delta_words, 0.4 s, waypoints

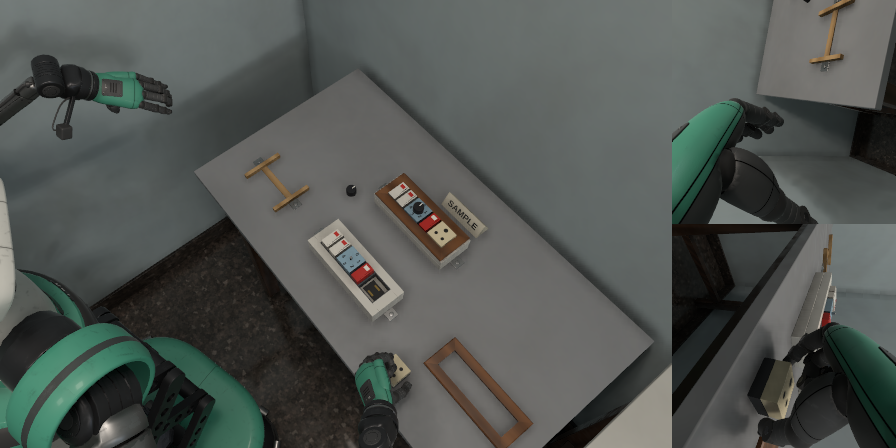R 61 1144 273, 57 68 46, -62 0 78, 39, tips 15 10 125, 15 84 126, 6 44 74, -10 40 66, -21 39 59. L -477 987 822, 1 91 42, -100 0 1, 96, tips 15 12 123, 21 -106 124, 4 -106 125, -13 -107 122, -28 -104 102. Base. Camera 1169, -4 88 47, 100 5 0

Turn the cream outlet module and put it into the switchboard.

R right 0 close 7t500505500i500493500m500500500r500500500l500500500 L right 0
